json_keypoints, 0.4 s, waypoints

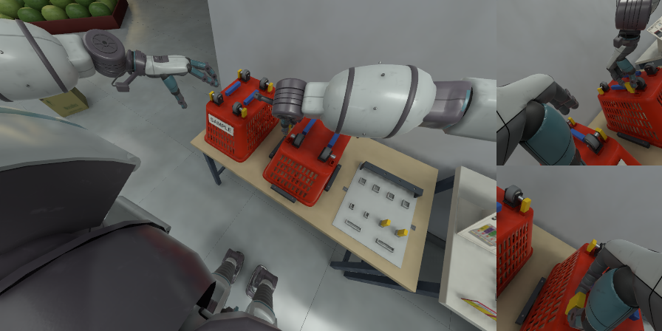R 585 99 307, 3 0 -100, 98 -19 3, 9, tips 22 37 153, 23 78 155, 9 56 79. L 481 430 417, 31 -29 -91, -68 60 -42, 119, tips 21 14 152, 30 -130 154, 6 -130 154. Base. Camera 108 31 809, 43 23 -87, 47 -88 0
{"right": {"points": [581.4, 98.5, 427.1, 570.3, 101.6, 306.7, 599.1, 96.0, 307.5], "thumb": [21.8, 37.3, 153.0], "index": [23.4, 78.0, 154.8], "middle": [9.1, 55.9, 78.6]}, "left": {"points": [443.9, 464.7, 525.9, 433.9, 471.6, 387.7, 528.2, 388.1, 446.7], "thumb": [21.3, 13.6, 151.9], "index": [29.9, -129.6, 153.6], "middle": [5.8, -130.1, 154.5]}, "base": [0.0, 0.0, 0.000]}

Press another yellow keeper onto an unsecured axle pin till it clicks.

{"right": {"points": [579.1, 88.3, 415.3, 573.1, 89.6, 295.1, 592.7, 85.8, 295.7], "thumb": [23.6, 52.2, 149.0], "index": [25.2, 65.1, 150.8], "middle": [9.1, 56.0, 78.7]}, "left": {"points": [444.1, 464.7, 525.7, 434.0, 471.5, 387.5, 528.3, 388.1, 446.5], "middle": [5.7, -130.1, 154.5]}}
